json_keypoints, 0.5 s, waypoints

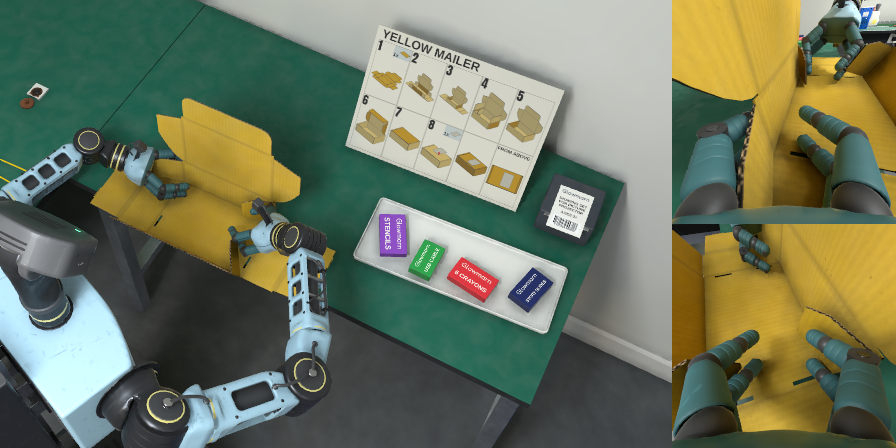R 507 90 35, -5 76 -65, 100 7 1, 47, tips 19 -33 131, 19 31 130, -19 33 131, -19 -33 131. L 480 278 30, 56 -79 -27, -82 -57 -5, 30, tips 19 23 131, 19 -24 131, -19 -23 131, -19 23 131. Base. Camera -66 -714 1692, 37 35 -86, 74 -68 4
{"right": {"points": [512.6, -1.8, 112.3, 473.2, 87.3, 34.5, 540.5, 92.1, 35.1], "thumb": [18.5, -33.1, 130.7], "index": [18.6, 30.5, 130.5], "middle": [-18.6, 33.4, 130.9], "ring": [-18.6, -32.9, 131.3]}, "left": {"points": [412.6, 372.1, 62.6, 458.9, 263.7, 29.1, 500.3, 292.2, 31.8], "thumb": [18.6, 23.0, 131.2], "index": [18.6, -23.5, 131.2], "middle": [-18.6, -22.8, 131.4], "ring": [-18.6, 23.2, 131.1]}, "base": [0.0, 0.0, 0.000]}

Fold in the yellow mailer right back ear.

{"right": {"points": [503.6, -111.9, 117.4, 473.4, -28.3, 29.4, 534.7, -7.2, 56.5], "thumb": [18.5, -32.7, 130.8], "index": [18.6, 33.3, 131.3], "middle": [-18.6, 33.5, 130.9], "ring": [-18.6, -33.2, 131.3]}, "left": {"points": [412.6, 370.0, 52.9, 466.0, 266.7, 18.4, 494.8, 286.9, 20.8], "thumb": [18.6, 23.8, 131.3], "index": [18.6, -19.3, 130.1], "middle": [-18.6, -22.7, 131.4], "ring": [-18.6, 29.8, 133.1]}, "base": [0.1, 0.0, 0.000]}
